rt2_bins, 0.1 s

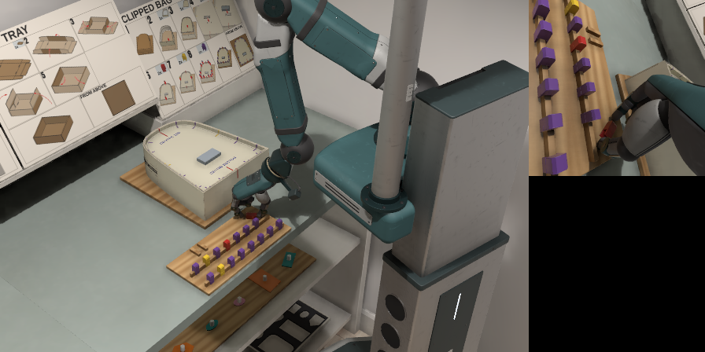R 312 234 824, 12 -12 -98, 57 82 -3, 19, tips 15 23 124, 15 70 125, 6 44 74. Base. Camera -830 993 1979, 65 -46 -60, -57 -82 1

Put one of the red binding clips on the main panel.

0 128 128 128 128 128 128 220 128 130 128 128 126 128 128 128 128 128 128 128
